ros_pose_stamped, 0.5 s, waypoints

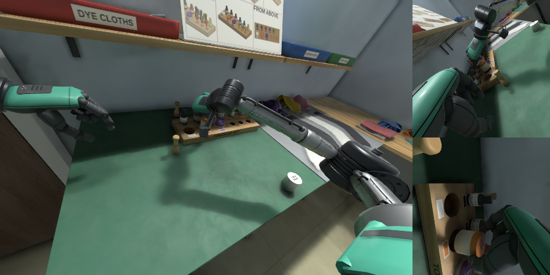R 645 -298 824, 33 -55 -76, 85 52 0, 25, tips 15 19 124, 15 73 125, 7 45 63, -10 42 56, -21 42 51. L 581 35 867, 5 -43 -90, -11 89 -43, 21, tips 15 -22 124, 15 -71 125, 6 -44 75, -10 -40 66, -22 -39 59. Base. Head -28 20. Camera 246 -44 1106, 64 -44 -62, -44 -88 17
right_pose: {position: {x: 0.6453, y: -0.2978, z: 0.8245}, orientation: {x: 0.460, y: 0.819, z: -0.170, w: 0.298}}
right_gripper: {position: 0.0248}
right_thumb: {thumb_x: 0.0150, thumb_y: 0.0191, thumb_z: 0.1243}
right_index: {index_x: 0.0150, index_y: 0.0732, index_z: 0.1253}
right_middle: {middle_x: 0.0065, middle_y: 0.0445, middle_z: 0.0628}
right_ring: {ring_x: -0.0099, ring_y: 0.0421, ring_z: 0.0563}
right_little: {little_x: -0.0214, little_y: 0.0415, little_z: 0.0509}
left_pose: {position: {x: 0.5805, y: 0.0345, z: 0.8668}, orientation: {x: -0.062, y: 0.973, z: -0.221, w: 0.012}}
left_gripper: {position: 0.0206}
left_thumb: {thumb_x: 0.0151, thumb_y: -0.0220, thumb_z: 0.1244}
left_index: {index_x: 0.0155, index_y: -0.0713, index_z: 0.1255}
left_middle: {middle_x: 0.0065, middle_y: -0.0440, middle_z: 0.0747}
left_ring: {ring_x: -0.0100, ring_y: -0.0400, ring_z: 0.0658}
left_little: {little_x: -0.0217, little_y: -0.0388, little_z: 0.0594}
base: {forward: 0.0000, left: 0.0000, turn_left: 0.000}
head: {pan: -0.490, tilt: 0.350}

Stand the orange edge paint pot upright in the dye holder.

right_pose: {position: {x: 0.6459, y: -0.2971, z: 0.8213}, orientation: {x: 0.459, y: 0.820, z: -0.169, w: 0.298}}
right_gripper: {position: 0.0098}
right_thumb: {thumb_x: 0.0154, thumb_y: 0.0333, thumb_z: 0.1220}
right_index: {index_x: 0.0172, index_y: 0.0596, index_z: 0.1230}
right_middle: {middle_x: 0.0066, middle_y: 0.0446, middle_z: 0.0627}
right_ring: {ring_x: -0.0104, ring_y: 0.0417, ring_z: 0.0568}
right_little: {little_x: -0.0206, little_y: 0.0408, little_z: 0.0516}
left_pose: {position: {x: 0.5804, y: 0.0346, z: 0.8668}, orientation: {x: -0.062, y: 0.973, z: -0.222, w: 0.012}}
left_gripper: {position: 0.0208}
left_thumb: {thumb_x: 0.0152, thumb_y: -0.0227, thumb_z: 0.1244}
left_index: {index_x: 0.0154, index_y: -0.0711, index_z: 0.1254}
left_middle: {middle_x: 0.0064, middle_y: -0.0439, middle_z: 0.0747}
left_ring: {ring_x: -0.0100, ring_y: -0.0399, ring_z: 0.0659}
left_little: {little_x: -0.0215, little_y: -0.0393, little_z: 0.0593}
head: {pan: -0.488, tilt: 0.350}
